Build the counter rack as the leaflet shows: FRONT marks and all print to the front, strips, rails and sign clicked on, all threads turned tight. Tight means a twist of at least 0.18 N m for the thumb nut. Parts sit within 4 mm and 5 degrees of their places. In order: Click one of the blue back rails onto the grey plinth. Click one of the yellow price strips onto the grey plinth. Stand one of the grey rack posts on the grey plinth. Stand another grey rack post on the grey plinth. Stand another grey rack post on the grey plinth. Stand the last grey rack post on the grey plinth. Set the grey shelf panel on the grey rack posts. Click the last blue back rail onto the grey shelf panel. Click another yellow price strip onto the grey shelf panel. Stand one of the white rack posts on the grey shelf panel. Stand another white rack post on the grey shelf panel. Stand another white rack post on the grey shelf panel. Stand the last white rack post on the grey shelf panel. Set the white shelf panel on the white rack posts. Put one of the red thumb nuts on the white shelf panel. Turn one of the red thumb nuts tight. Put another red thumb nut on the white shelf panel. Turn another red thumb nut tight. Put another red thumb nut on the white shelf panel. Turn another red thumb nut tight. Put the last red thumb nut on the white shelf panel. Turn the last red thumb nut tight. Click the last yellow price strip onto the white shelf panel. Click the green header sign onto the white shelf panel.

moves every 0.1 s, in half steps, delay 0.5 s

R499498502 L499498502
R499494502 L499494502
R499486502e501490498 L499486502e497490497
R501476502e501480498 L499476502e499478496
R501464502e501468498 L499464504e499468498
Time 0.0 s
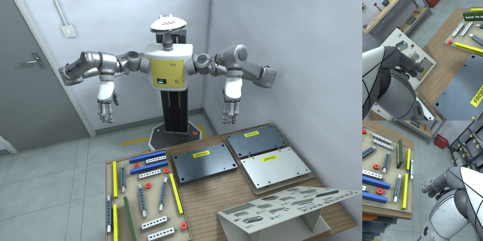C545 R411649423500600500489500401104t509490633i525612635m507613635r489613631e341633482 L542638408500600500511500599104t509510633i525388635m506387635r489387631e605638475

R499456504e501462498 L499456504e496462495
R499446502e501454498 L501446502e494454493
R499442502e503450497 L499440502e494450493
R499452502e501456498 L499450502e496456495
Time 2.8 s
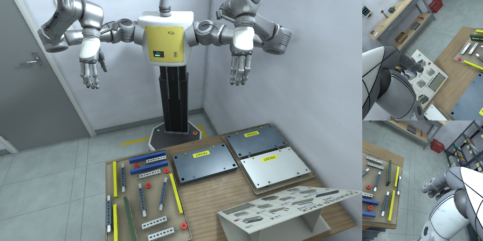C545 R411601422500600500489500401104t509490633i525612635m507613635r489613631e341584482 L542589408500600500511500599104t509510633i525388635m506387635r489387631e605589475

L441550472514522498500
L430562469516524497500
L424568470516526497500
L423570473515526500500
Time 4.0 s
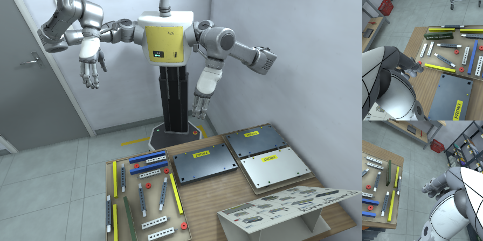C545 R411601423500600500489500401104t509490633i525612635m507613635r489613631e341584482 L512618396506597522545478586104t509510633i525388635m506387635r489387631e585603455

R501498504 L444586515490512507500
L449588526488508508500
L455590536486506508500
L462588547484504509500
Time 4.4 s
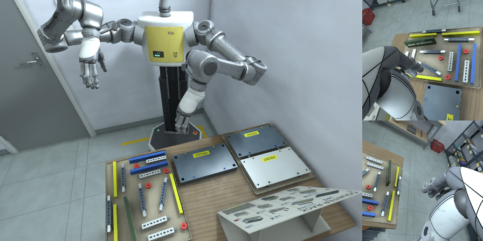C545 R411601422500600500489500401104t509490633i525612635m507613635r489613631e341584482 L498635393506597524557477579104t509510633i525388635m506387635r489387631e576613450

L468588555482504510500
L477586563479502508500
L484582572479500508500
L490578578481498506500
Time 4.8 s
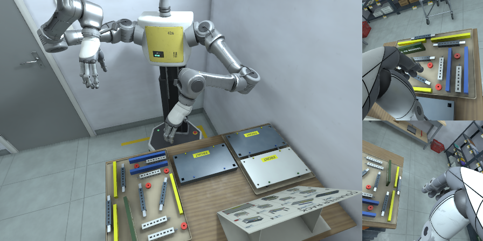C545 R411601423500600500489500401104t509490633i525612635m507613635r489613631e341584482 L486654396503598517564485575104t509510633i525388635m506387635r489387631e572626451

L495576581485498505500
L497574582490500503500
L502570583
L506566584
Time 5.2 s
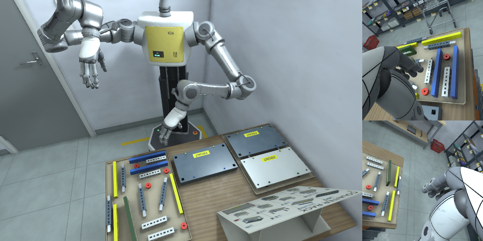C545 R411601423500600500489500401104t509490633i525612635m507613635r489613631e341584482 L479672407497600503566499575104t509510633i525388635m506387635r489387631e574643460

L510560583
L511550572
L509536558
L506520534
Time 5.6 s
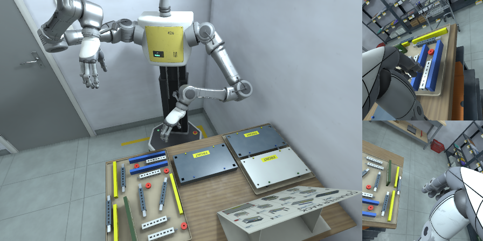C545 R411601423500600500489500401104t509490633i525612635m507613635r489613631e341584482 L478688423494600494565509575104t509510633i525388635m506387635r489387631e577660475

hold
hold
hold
L501498502
